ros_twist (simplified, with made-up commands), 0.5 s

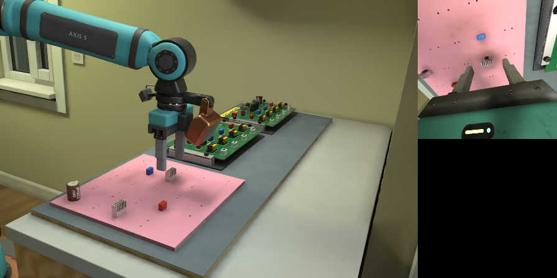R 650 68 71, 0 0 -100, 15 99 0, 65. Camera 975 -674 409, -29 90 -33, 95 32 5

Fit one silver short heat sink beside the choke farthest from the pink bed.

twist: {linear: {x: 0.000, y: 0.000, z: -0.047}, angular: {x: 0.00, y: 0.00, z: 0.00}}
gripper: {position: 0.065}
